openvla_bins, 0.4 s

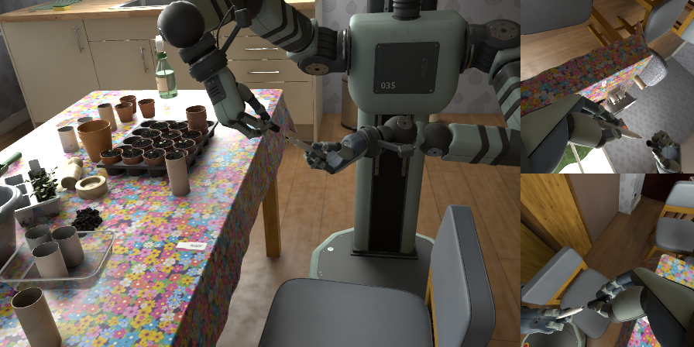R 7 -89 759, 69 34 64, -2 89 -45, 4, tips 13 32 104, 20 47 105, 6 50 105, -8 37 47. L 102 -43 849, -78 -23 -58, 53 -74 -41, 3, tips 12 -31 105, 20 -45 106, 5 -48 105, -9 -36 49. Camera 548, -7 -87 -48

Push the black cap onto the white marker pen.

134 133 134 124 125 133 0 128 131 127 127 126 127 128 126 126 128 128 128 128 128 128 128 128 128 0 128 128 128 128 128 128 128 128 128 128 128 128
